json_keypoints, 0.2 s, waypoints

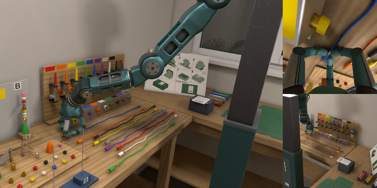R 513 256 850, 1 7 -100, -99 11 0, 9, tips 0 -17 135, 9 5 135, -10 6 135. Base. Camera -167 1000 1403, 42 -85 -32, -88 -47 10
{"arm": {"points": [512.0, 247.1, 970.2, 527.8, 254.3, 850.5, 498.9, 257.7, 850.5], "thumb": [0.0, -16.6, 135.5], "index": [8.6, 5.0, 134.6], "middle": [-10.5, 6.0, 135.4]}, "base": [0.0, 0.0, 0.000]}

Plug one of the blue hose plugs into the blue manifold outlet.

{"arm": {"points": [512.0, 247.2, 968.4, 523.3, 254.9, 848.7, 503.5, 257.2, 848.7], "thumb": [0.0, -6.0, 129.6], "index": [0.4, 0.3, 126.9], "middle": [-0.3, 0.3, 126.4]}, "base": [0.1, 0.0, 0.000]}
